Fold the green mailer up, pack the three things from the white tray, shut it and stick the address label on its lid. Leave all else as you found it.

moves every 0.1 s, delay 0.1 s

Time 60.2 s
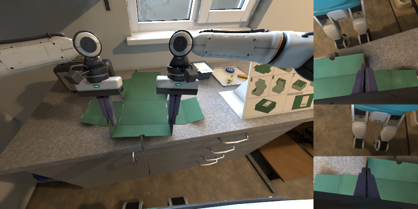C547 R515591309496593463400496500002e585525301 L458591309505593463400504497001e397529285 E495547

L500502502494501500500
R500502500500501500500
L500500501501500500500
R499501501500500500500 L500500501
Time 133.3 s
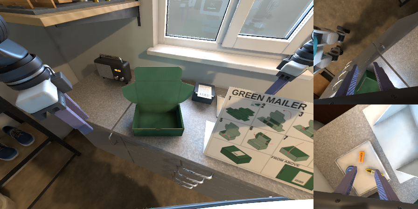C547 R628591338500600500414500449053e627523263 L444576298510599506446501584050e373522257 E495547

R518549498 L488500499501513504500
R508531500 L493500499500508503500
R502510500 L498500500500503501500
R500500500
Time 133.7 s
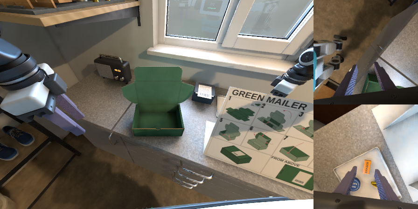C547 R635608337503600500416502446053e628529263 L440576297507600506459497591050e372522256 E495547

hold
hold
hold
hold
Re499495501
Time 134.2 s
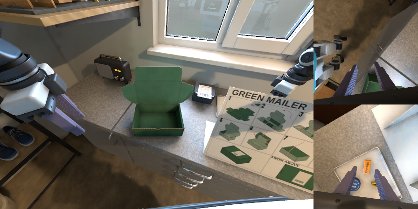C547 R635608337503600500416502446053e628529263 L440576297507600506460497591050e372522256 E495547

Re498491502
R499500500500499500500e497489503
Re496487503
Re496488504
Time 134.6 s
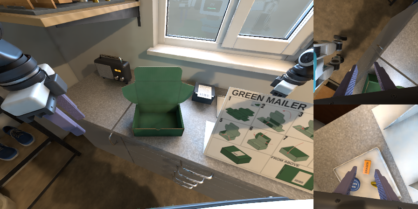C547 R635608337503600500416502445053e628526264 L440576297506600506460497591050e372522256 E495547

Re495487505
hold
hold
R501500500
